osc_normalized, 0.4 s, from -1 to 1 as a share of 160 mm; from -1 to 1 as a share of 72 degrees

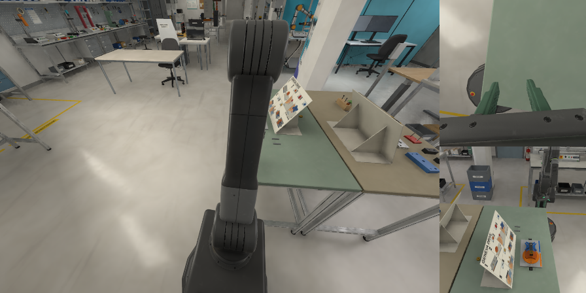R 490 -39 118, 0 0 -100, 40 -92 0, 45. Base. Camera -89 17 675, 70 13 -70, 19 -98 0

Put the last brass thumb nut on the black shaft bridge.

[0.000, 0.000, 0.000, 0.000, 0.000, 0.000, 0.19, 0.049, -0.308, 0.009]
